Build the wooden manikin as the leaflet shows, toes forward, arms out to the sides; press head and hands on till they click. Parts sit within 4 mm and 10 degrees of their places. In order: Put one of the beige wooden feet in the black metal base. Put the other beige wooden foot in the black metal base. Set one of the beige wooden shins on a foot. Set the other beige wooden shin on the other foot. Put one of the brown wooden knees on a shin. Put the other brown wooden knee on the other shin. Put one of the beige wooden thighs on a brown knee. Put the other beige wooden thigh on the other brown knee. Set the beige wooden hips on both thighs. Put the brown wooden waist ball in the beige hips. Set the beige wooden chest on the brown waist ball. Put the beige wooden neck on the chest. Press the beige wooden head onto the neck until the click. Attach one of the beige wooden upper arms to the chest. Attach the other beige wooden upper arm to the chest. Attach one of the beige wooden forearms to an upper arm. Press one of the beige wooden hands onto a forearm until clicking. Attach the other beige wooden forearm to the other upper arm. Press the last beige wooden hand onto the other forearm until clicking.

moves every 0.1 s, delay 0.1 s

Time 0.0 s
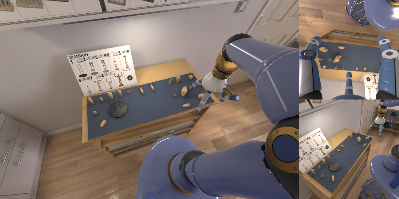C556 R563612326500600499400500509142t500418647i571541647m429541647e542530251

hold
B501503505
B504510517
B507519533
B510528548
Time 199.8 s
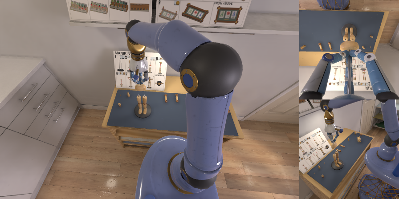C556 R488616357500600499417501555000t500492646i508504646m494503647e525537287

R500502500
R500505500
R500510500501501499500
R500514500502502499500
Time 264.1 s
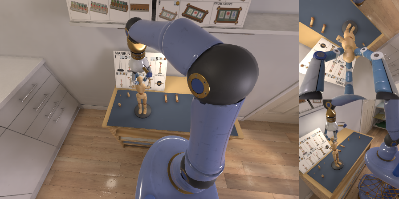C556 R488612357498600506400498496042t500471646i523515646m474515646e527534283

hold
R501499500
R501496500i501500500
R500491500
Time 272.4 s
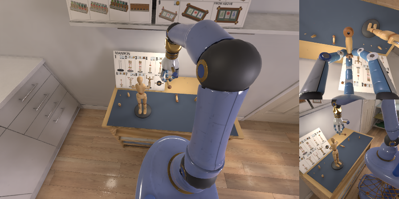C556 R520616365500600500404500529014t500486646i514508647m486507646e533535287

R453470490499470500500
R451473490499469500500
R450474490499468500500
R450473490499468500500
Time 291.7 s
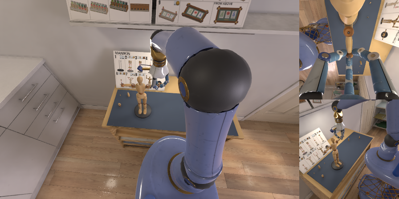C556 R512623356504600500557498582017t500484646i515509646m487508647e523534279

Ri502501499m498501499
Rt500498499m498502499
Rt500493500i506504500m494504500
Ri505503500
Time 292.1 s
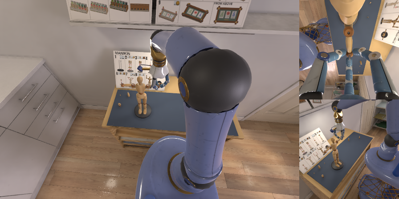C556 R512623356504600500557498582021t500482646i517509646m485509646e523534279

Ri504502501m495503501
Rt500498500
R500498500t500499500
R500495500
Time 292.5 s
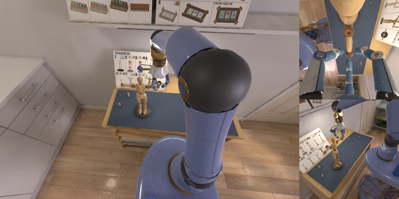C556 R512623356504600500557498582033t500476646i522512647m479512647e523534279

R501488500
R502481500
R506478502500497500500m499500500
R511481504499494500500
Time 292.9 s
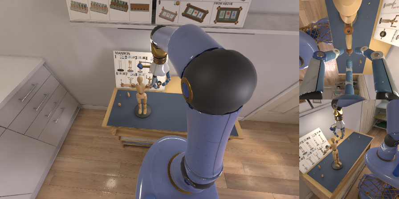C556 R513617356504600500556498583033t500475646i522512647m479512647e525533278

R519490506499490500500
R527501508499486500500
R536515511499482500500
R542530513500478500500
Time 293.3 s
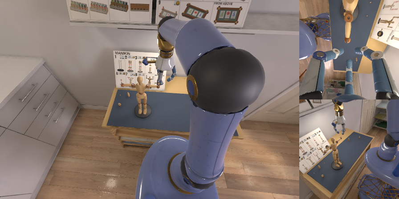C556 R525616359504600499538499593034t500475646i522512647m478512647e527534281

R546539515500476501500
R549542515500475501500
R550543515500475500500
R549543515500475500500
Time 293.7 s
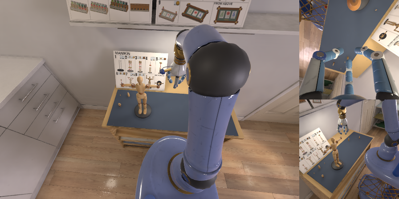C556 R542631365502600499507501600034t500475646i522512647m478512647e529538292

R549543515500475500500
R549543515500475500500
R549543514501475500500
R549543515501475501500
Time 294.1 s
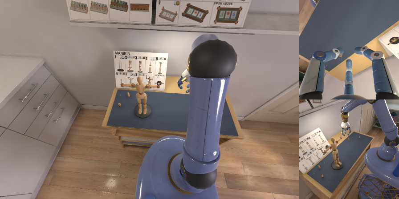C556 R566652371501600499465502594034t500475646i522512647m478512647e538547308

R547542515501475501500
R545539514501477500500
R539534512501480500500
R531528509501483500500
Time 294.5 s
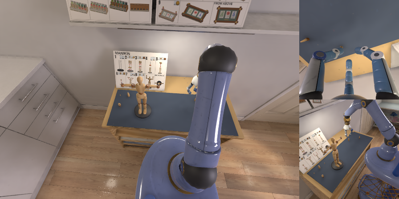C556 R583667376500600498439502579034t500475646i522512647m478512647e552559320

R522520507501488500500e515517511
R514512505501493500500
R508506503501496500500
hold
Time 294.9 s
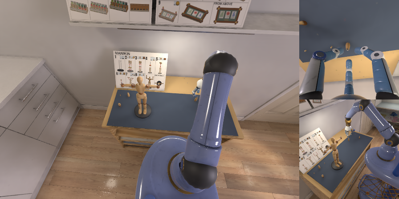C556 R592675379500600499427501568034t500475646i522512647m478512647e557565323

hold
hold
hold
R500500500
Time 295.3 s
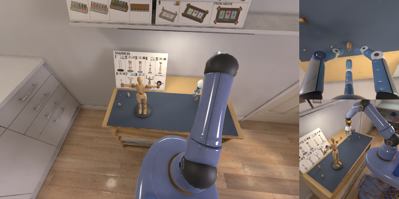C556 R592675379500600499426500568034t500475646i522512647m478512647e557565323

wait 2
R500502500
R500504500
R500510500500500499500
R500517500
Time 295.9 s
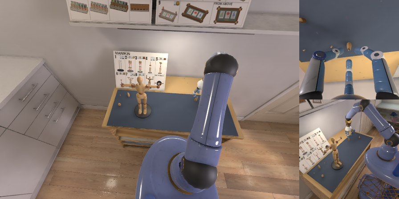C556 R592678379501600499426501568034t500475646i522512647m478512647e557566324

R500523500
R500526500
R500524500
R500519500
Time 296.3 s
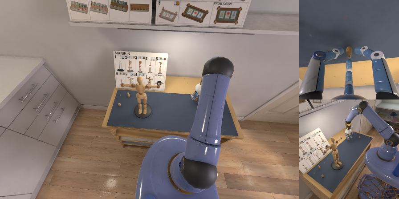C556 R592688379501600499426501568034t500475646i522512647m478512647e559572327

R500511500
R500505500
hold
R500500500
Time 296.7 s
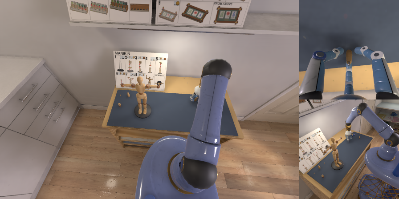C556 R592691379501600499426501568034t500475646i522512647m478512647e559574328

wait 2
Rt500504500i495498500m505498500
hold
Rt500504500i495498500
Rt500505500i495497500m505497500
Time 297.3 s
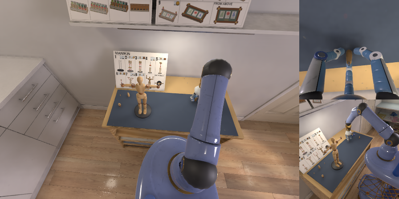C556 R592691379501600499426501568025t500479646i517510647m483510647e559574328

Ri495497500m504497500
Rt500504500i495497500m504497500
Rt500505500i495497500m505497500
Ri495497500m505497500
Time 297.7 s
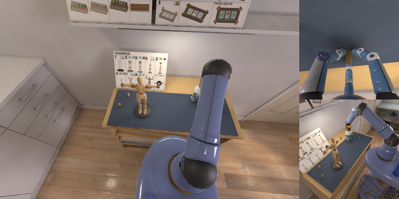C556 R592691379501600499426501568015t500484647i513508648m487507647e559574328

Rt500501500i498499499m501499499
Rt500503498i494496496m505497497
Rt500506496i490494493m509495494
Ri491494494
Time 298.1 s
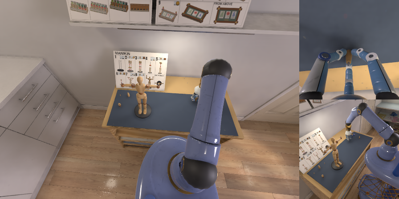C556 R592691379501600499426501568013t500484646i512507647m487507647e559574328

R500499500i491495496m508496496
R501497500i492495496
R501494499
R500491499t500505498i492496496m506496497
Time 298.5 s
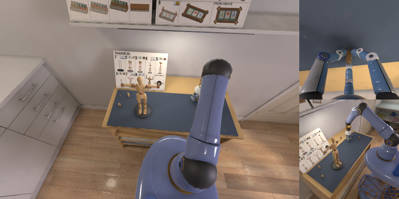C556 R592690379501600499426501568013t500485646i512507647m488507646e559573328

R500486500
R500481500
R500474500t500504499i494496497m505497498
R499467499
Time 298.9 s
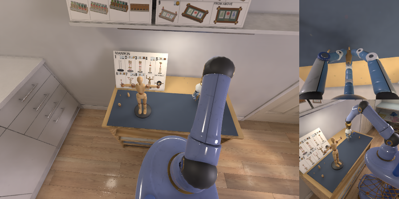C556 R592680379501600500426501568013t500484646i512507647m487507646e558568325

R497462499
R492458498t500505498m506497497
R484456495t500506497i493496496m507497496e484475483
R476455492500500501500i492495496m508496496e480473480
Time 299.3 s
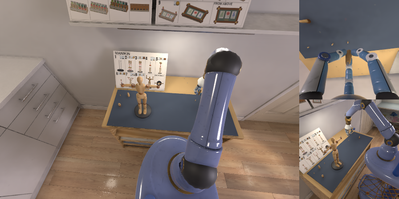C556 R587662378501600500427501568013t500484646i512507647m488507646e553558318

R468457490t500507497
R460460488t500506497
R454464486499500501500
R450466485
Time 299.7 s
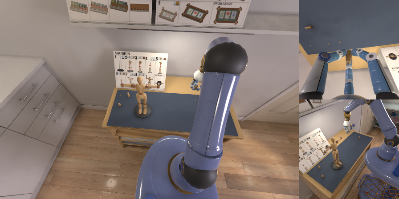C556 R570645373500600501427499568013t500485646i512507647m488507646e544546307

R449466484
R448466484499500502500
R448467484
R449467485
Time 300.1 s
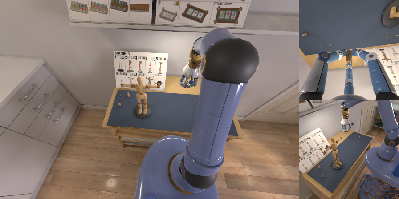C556 R548631366498600501427498568013t500485646i512507647m488507646e537538293

R448467485499499501500
R448467484
R450468485500500502500
R454470486
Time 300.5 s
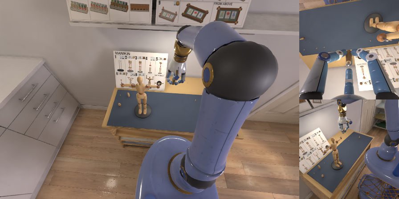C556 R529618360497600501426498568013t500485646i512507647m488507646e534533282

R461475488
R468480491499500501500
R477486494
R485490496t500505498m506496497
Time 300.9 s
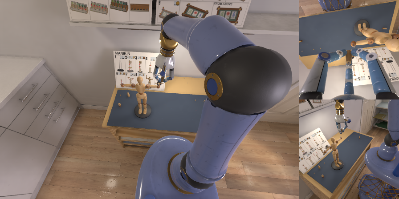C556 R515610356497600501427497568013t500485646i512507647m488507646e533532277

R492495498i493496497m505496498
R497498499t500504498i494496497m504497498
hold
Rm505497497
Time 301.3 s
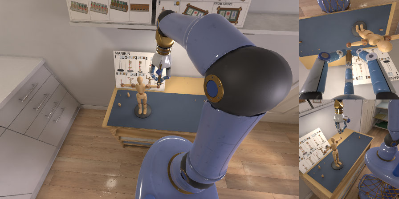C556 R513608356496600500427497568013t500484646i512507647m487507647e533532277

hold
hold
hold
hold
R500502500
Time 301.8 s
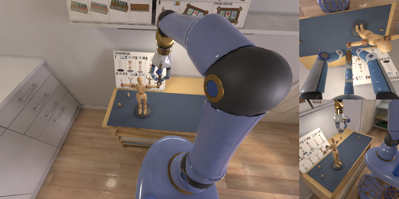C556 R513608356496600500427497568013t500484646i512507647m488507646e533532277

R499504500
R499508501
R499511501499499499500
R500511501
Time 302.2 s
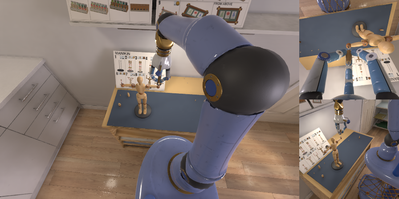C556 R512611356497600500426498567013t500484646i512507647m488507646e532533278

R500510500
R500508499
R499506500
R499504500
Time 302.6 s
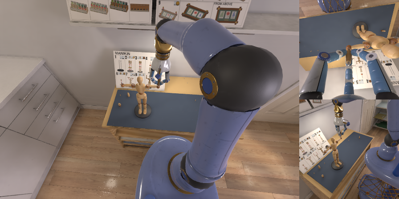C556 R512615356497600499426498567013t500484646i512507647m488506646e532533279

R500503500
hold
hold
hold
hold
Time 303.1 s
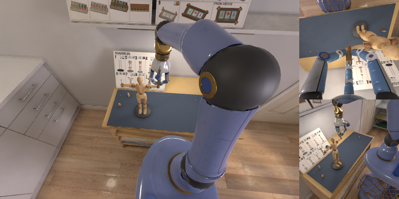C556 R512616356497600499426498567013t500484646i512507647m488506646e531533280

hold
R500502500
R500503500
R500504500499500499500
R499504500
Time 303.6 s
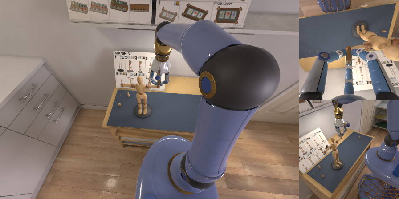C556 R512617356498600499426499567013t500484646i512507647m488506646e531533280

R499503500
hold
hold
hold
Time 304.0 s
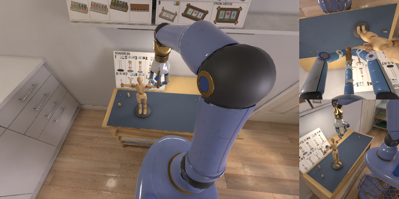C556 R512618356498600498426500567013t500484646i512507647m488506646e531533280

Rt500502499i497498498m502499499
Rt500501500i499500500m501500500
Rt500499500i501501500m499500500
Rt500498500i502501500m499501500
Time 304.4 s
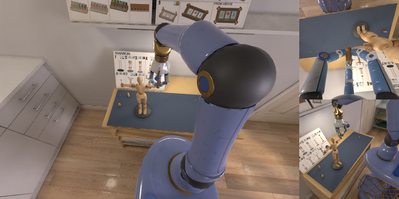C556 R512618356498600498426500567016t500483646i513508647m486507647e531533280

Rt500498500i502501500m498501500
Rt500497500i503501500m497502500
Rt500494500i507504500m494504500
Rt500495500m494504500
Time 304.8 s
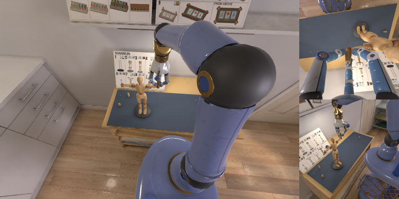C556 R512618356498600498426500567022t500480646i516509647m484509646e531533280

hold
hold
R500498500
R500495500
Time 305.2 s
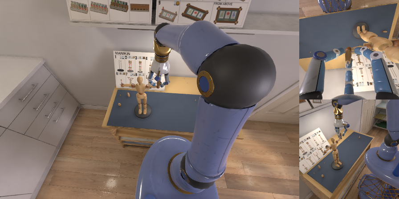C556 R512618356498600498426500567032t500476646i521512647m479511647e531533280

R500488500
R500479500
R502472500
R506469500500499500500
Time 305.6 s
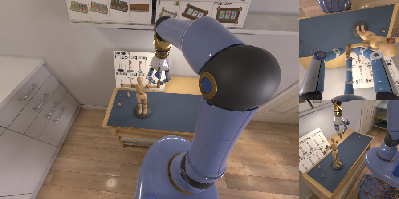C556 R512610356498600499426499567032t500476646i521512647m479512647e532533279

R513474499500496500500
R520482499500494500500
R528495499500492500500
R536510499500489500500
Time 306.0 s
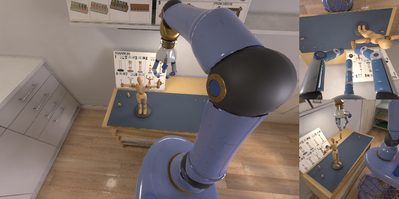C556 R520602356498600499421499561032t500476646i521512647m479512647e534532276

R543524499500487499500
R549533499500486499500
R551538498500485500500
R551539498501485500500
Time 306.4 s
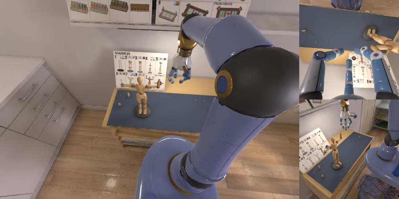C556 R540615355498600498410499543032t500476646i521512647m479512647e538532277

R551539498501485499500
R551539498501484499500
R551539499501484499500
R551539499501485499500e509510524
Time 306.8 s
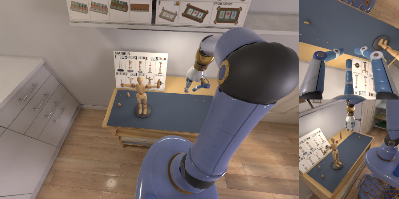C556 R562632354498600498402498521032t500476646i521512647m479512647e542534285

R551540498501485499500
R550540498501485499500
R551539498501485499500
R551539499501485499500
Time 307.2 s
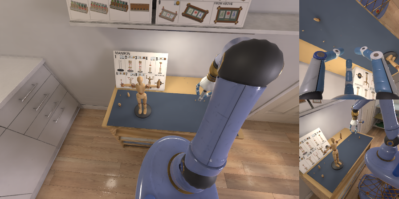C556 R587651353498600498400498496032t500476646i521512647m479512647e549540297

R551539499501485499500
R551539499501484498500
R550538499501485498500
R546535499501486499500
